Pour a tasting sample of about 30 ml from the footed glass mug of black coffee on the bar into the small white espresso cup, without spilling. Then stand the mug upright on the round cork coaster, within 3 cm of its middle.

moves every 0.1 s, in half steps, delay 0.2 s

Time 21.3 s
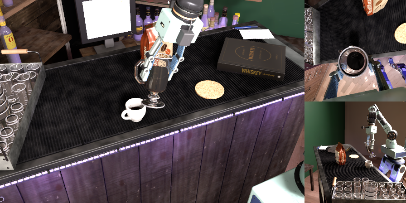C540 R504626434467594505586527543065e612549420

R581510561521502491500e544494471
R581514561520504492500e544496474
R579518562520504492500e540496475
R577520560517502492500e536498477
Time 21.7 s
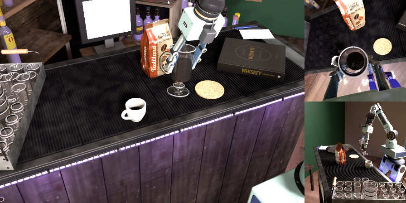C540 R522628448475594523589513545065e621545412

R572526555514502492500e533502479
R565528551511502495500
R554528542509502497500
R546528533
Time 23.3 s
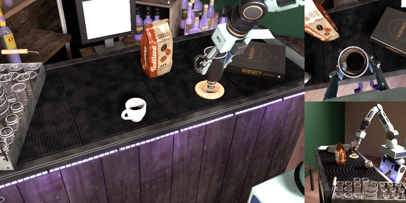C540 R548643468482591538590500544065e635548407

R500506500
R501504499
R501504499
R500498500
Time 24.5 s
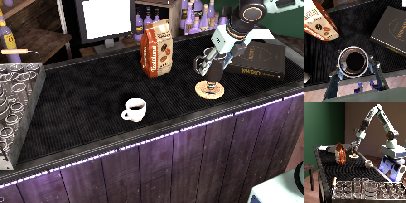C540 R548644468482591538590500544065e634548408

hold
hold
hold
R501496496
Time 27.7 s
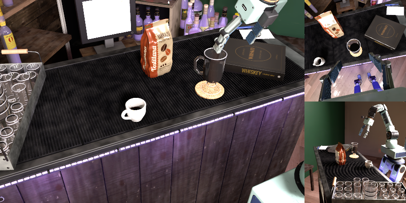C540 R556612450482591538590500544100e650548390

hold
hold
hold
hold
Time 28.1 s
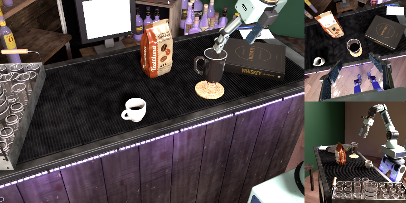C540 R556612450482591538590500544100e650548390

hold
hold
hold
hold
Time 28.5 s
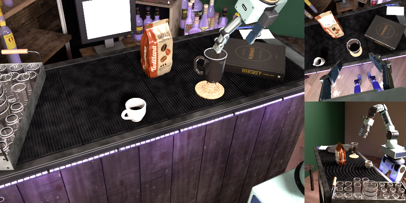C540 R556612450482591538590500544100e650548390

done
